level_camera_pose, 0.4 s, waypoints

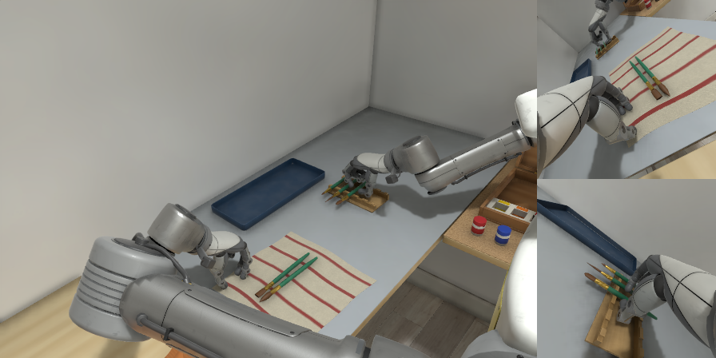R 216 717 1060, -20 96 19, -69 -28 67, 8, tips 17 33 123, 18 68 124, 7 47 80, -11 43 71. L -115 731 738, 0 100 0, -69 0 -72, 32, tips 15 -27 134, 26 -75 135, 6 -75 135, -11 -43 72. Base. Camera 747, -2 54 84, 100 5 0
R554679515480596519431472567008t500500500i500500500m500500500r500500500 L471683435500600500431500428032t500500500i500500500m500500500r500500500 B500500500

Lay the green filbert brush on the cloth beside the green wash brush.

R554681515480596519431472567008i500501500 L471683435500600500430500428033i500499501
